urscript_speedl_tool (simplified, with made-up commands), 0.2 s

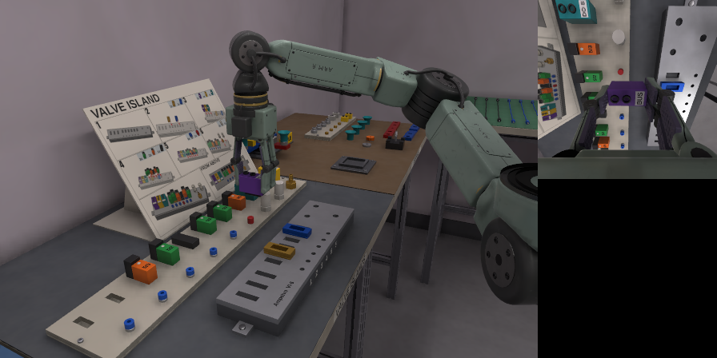R -37 304 742, 0 100 1, 89 1 -46, 53. Base. Camera 425, -1 38 93, 100 2 0

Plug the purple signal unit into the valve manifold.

speedl(in_tool([-0.205, 0.101, 0.018, 0.00, 0.00, 0.00]), a=5)
rq_move(163)
set_base([0.000, 0.000, 0.00])
